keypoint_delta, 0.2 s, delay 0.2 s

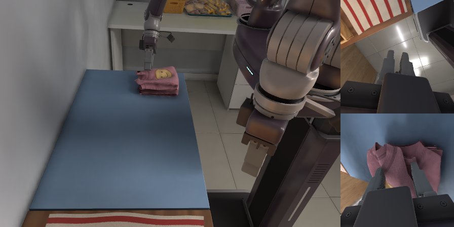R -54 535 1012, -3 80 -59, 5 59 80, 53. L 172 341 318, 0 100 0, 52 0 85, 15. Base. Camera 1391, 4 60 80, 100 -7 0

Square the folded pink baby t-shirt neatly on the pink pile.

R500500505498502502500501503 L500500500500500500500500500 B500500500
